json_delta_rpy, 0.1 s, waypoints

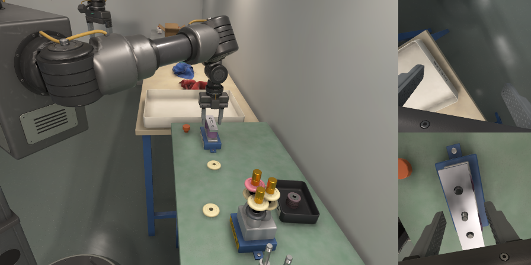R 637 -230 93, 0 0 -100, 68 -73 0, 56. L 550 313 337, 0 0 -100, 0 100 0, 110. Base. Camera -200 -732 619, 71 48 -51, 58 -81 6

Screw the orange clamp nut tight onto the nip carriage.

{"right": {"position": {"x": 0.2, "y": 0.7, "z": 10.6}, "rotation": {"roll": -0.2, "pitch": 0.3, "yaw": 0.0}}, "left": {"position": {"x": -0.2, "y": 0.0, "z": -0.2}}}
